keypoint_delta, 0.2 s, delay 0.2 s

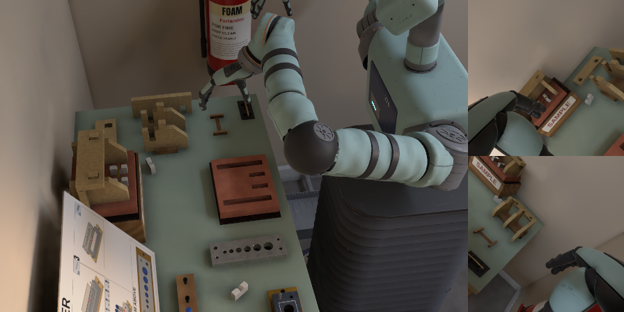R 114 843 1332, 0 100 -1, -99 0 -12, 81, tips 13 -10 103, 18 89 104, 3 90 105. L -12 800 911, 0 100 -1, 99 0 12, 81, tips 13 10 103, 18 -89 104, 3 -90 105. Base. Camera 1931, 1 73 68, 100 -1 0

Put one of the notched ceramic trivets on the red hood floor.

R497495483501500504501501504 L497502482500499505500500504 B496491486
